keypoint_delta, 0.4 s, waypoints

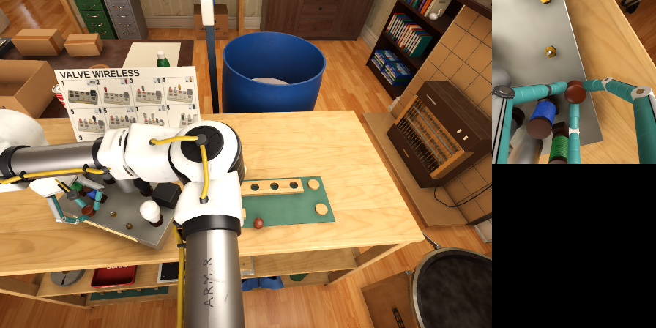R -409 602 283, -2 100 1, -90 -2 -43, 23, tips 0 -17 199, 17 10 199, -16 9 199. Base. Camera 674, 4 80 60, 100 -4 0

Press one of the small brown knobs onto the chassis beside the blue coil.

R500502500504500503496500499t500497500i501501500m499500500 B500501500
